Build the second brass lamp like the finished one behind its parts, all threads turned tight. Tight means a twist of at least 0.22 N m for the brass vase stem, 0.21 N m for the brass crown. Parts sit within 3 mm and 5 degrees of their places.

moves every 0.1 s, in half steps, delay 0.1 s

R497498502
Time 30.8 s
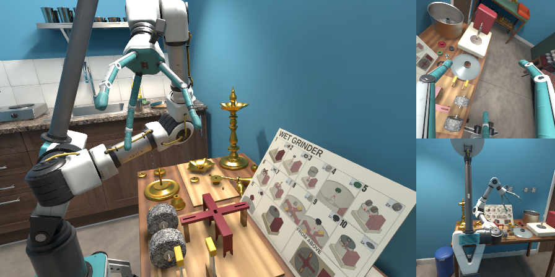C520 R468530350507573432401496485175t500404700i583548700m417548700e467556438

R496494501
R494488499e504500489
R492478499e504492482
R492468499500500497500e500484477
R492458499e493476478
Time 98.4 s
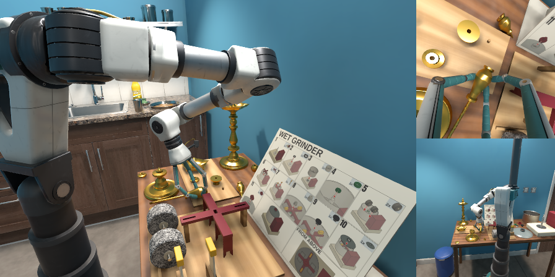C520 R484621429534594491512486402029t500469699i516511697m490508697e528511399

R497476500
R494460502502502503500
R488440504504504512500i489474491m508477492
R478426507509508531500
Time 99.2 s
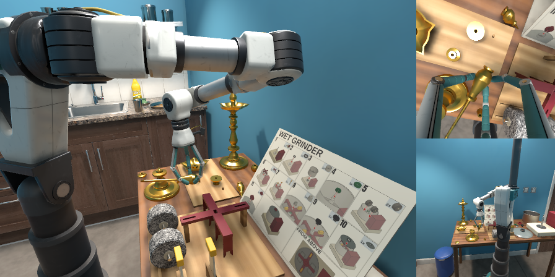C520 R476606432502600496506496400029t500468699i515510697m489507697e536504383

R450440524525526587500i491475492m510477492e512500343
R450444524524526588500
R449448525525526587500
R448454528525526587500
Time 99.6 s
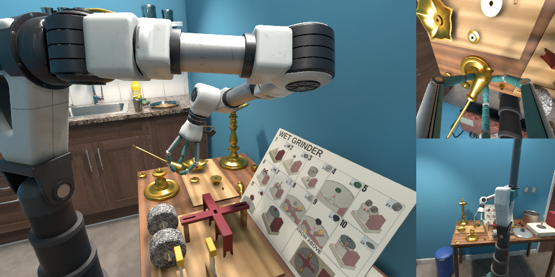C520 R464596436455589511491507401029t500468699i516510697m490507697e539503358

R447464529525528587500
R441476529525528587500
R438492528524528585500
R441510526520526574500i488476492m507477492
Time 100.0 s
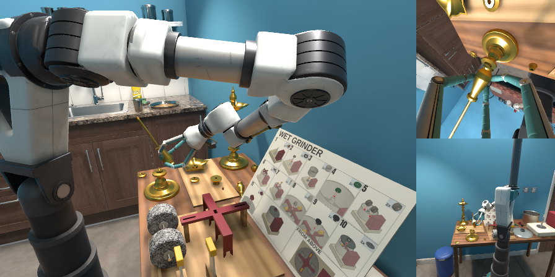C520 R452588442421554529472511405029t500468699i517509697m491507697e538508346

R455524520514520557500
R469526512510514535500
R481516505506508518500
Ri486476491m505477493
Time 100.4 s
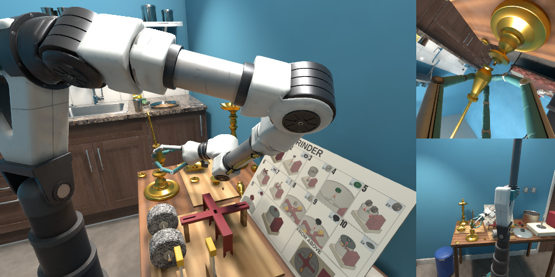C520 R445590446412524541459507409029t500468699i518509697m492507697e536519347

R494498499501502502500
hold
hold
hold
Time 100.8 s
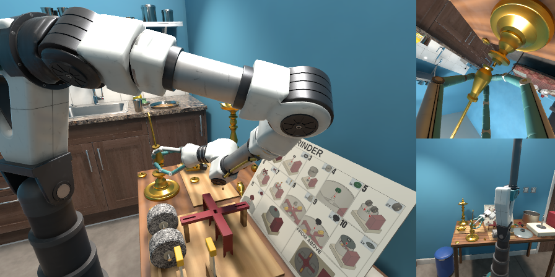C520 R444590447412522543458507410029t500468699i518509697m492507697e535521348

hold
Rt500537488i485476491m504478494
hold
R495498497
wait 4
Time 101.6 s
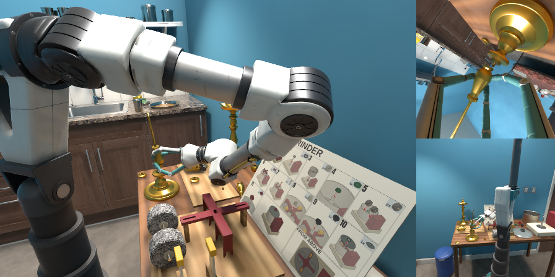C520 R444591446412522542458507410029t500468699i518509697m492507697e535521348

R498496497498500504500t500537487m503478494
R496498495495500509500
R498500494491500515500
R495502494491500515500
R496502495493500513500
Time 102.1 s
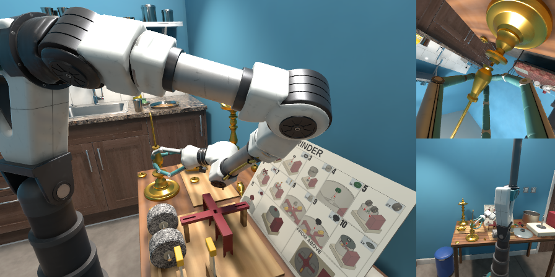C520 R444591446411519542458501409029t500468698i518509697m492507697e535522348

R495504497i484476490m502478494
R498504497
R499506498
R499506498
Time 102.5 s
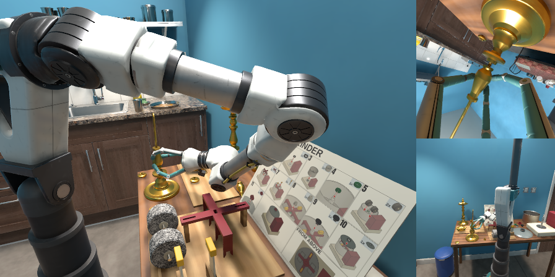C520 R444591446410516541458497409029t500468698i518509697m491507697e534524349

R499506498
R498506497
R496500498
R496500498
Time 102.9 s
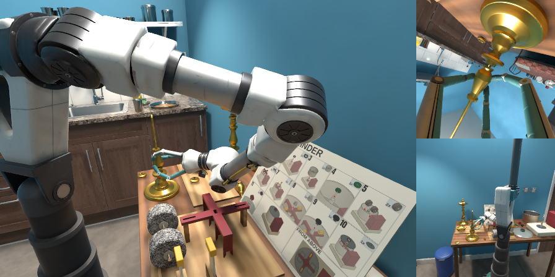C520 R444593445410516541458497409029t500468698i517509697m491507697e534524349

hold
hold
R497496500500500500500
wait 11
Rt501530491i485485494m505486496
Rt500512497i495493498m501494499
Rt500499500i501500500m499500500
R496498498
Rt500499500i502500500m497500500
Rt500499500i502500500m497500500
Rt500495500i506502500m493502500
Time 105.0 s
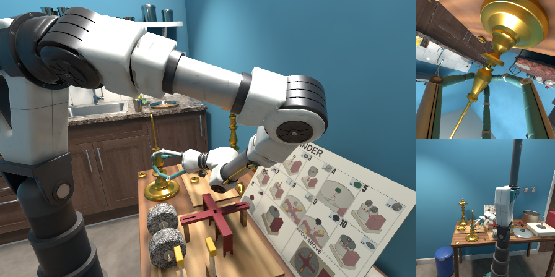C520 R444593445410516541458497409033t500466699i519511697m490508697e534524350

Rt500494500i509505501m487506501
Rt500496501m485508502
Rt500500501i505504502m489506502
R499496498500500497500
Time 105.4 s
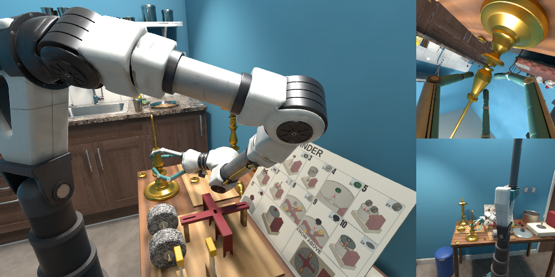C520 R444593446410516541458497409053t500460699i527515698m477514698e534525350

R500488500497500492500t500505500
R500474503492500483500t500505500
R501458504486500473500t500501500i499499500m500499500
R502444506482500464500t500504499i493496498m506496499
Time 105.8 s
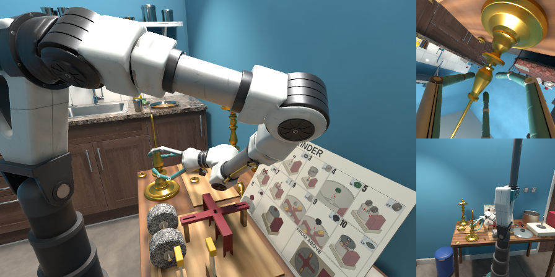C520 R444592446411520541458497409056t500465699i530517700m472517699e535523349

R503438508479498458500t500502500i499500500m499500500
R502438509481500456500i499500500m500500501
R499448508481500456500t500504501i499499501m501499501
R495458507478500456500
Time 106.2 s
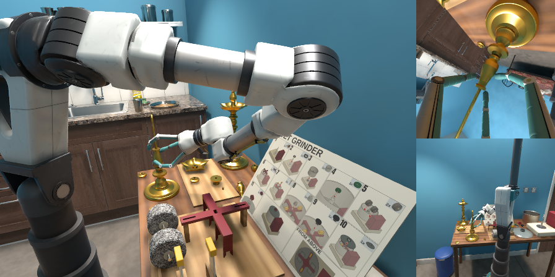C520 R445584447418543537457497410051t500467699i527516699m473516699e537511347

R494468505478500456500t500506498i492495498m508495498
R492474506477500455500t500501500i499500500m501500500
R494480505478500456500
R491482505477500455500i503502501m497502501
